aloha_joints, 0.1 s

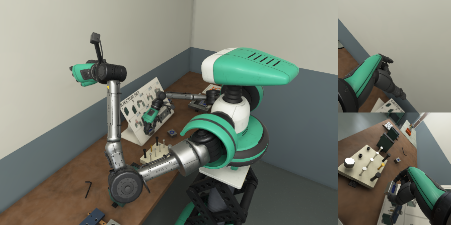R joints 45 34 -50 96 76 -70 -45, 465 -45 957, 8 2 -100, 7 100 3, 25, tips 15 19 124, 15 73 125, 6 45 62, -10 42 56, -22 41 51. L joints 71 60 -14 114 64 -82 115, 494 269 1479, 65 -73 -21, -71 -68 18, 72, tips 15 12 123, 16 -106 124, 6 -43 75, -10 -40 66, -21 -39 60. Torso joints 351. Base. Camera -153 745 1789, 43 -70 -57, -85 -52 0
[1.243, 1.056, -0.246, 1.995, 1.125, -1.437, 2.011, 0.75, 0.015, 0.012, 0.123, 0.016, -0.106, 0.124, 0.006, -0.043, 0.075, -0.010, -0.040, 0.066, -0.021, -0.039, 0.060, 0.792, 0.594, -0.868, 1.678, 1.333, -1.220, -0.783, 0.26, 0.015, 0.019, 0.124, 0.015, 0.073, 0.125, 0.006, 0.045, 0.062, -0.010, 0.042, 0.056, -0.022, 0.041, 0.051, 0.351, 0.000, 0.000, 0.000]

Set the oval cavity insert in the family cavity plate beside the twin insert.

[1.244, 1.056, -0.247, 1.996, 1.124, -1.439, 2.013, 0.74, 0.015, 0.012, 0.123, 0.016, -0.106, 0.124, 0.006, -0.043, 0.075, -0.010, -0.040, 0.066, -0.021, -0.039, 0.060, 0.695, 0.772, -0.776, 1.781, 1.354, -1.165, -0.723, 0.10, 0.016, 0.033, 0.121, 0.016, 0.059, 0.123, 0.006, 0.045, 0.062, -0.010, 0.043, 0.056, -0.021, 0.041, 0.051, 0.351, 0.000, 0.000, 0.000]
